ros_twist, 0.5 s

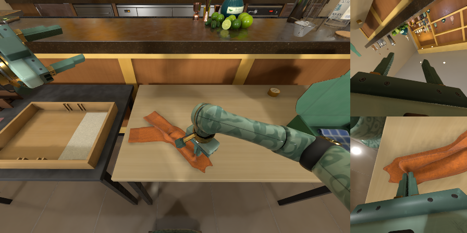R 421 -89 42, 1 1 -100, 78 63 1, 3. L 533 267 398, 78 -63 -1, 48 59 65, 70. Base. Head 0 49. Camera 178 0 531, 66 0 -75, 0 -100 0

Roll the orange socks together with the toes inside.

right_twist: {linear: {x: -0.002, y: -0.001, z: -0.044}, angular: {x: -0.01, y: 0.01, z: 0.02}}
right_gripper: {position: 0.056}
left_twist: {linear: {x: 0.000, y: 0.000, z: 0.000}, angular: {x: 0.00, y: 0.00, z: 0.00}}
left_gripper: {position: 0.070}
cmd_vel: {linear: {x: 0.000, y: 0.000}, angular: {z: 0.000}}
head: {pan: 0.00, tilt: 0.00}
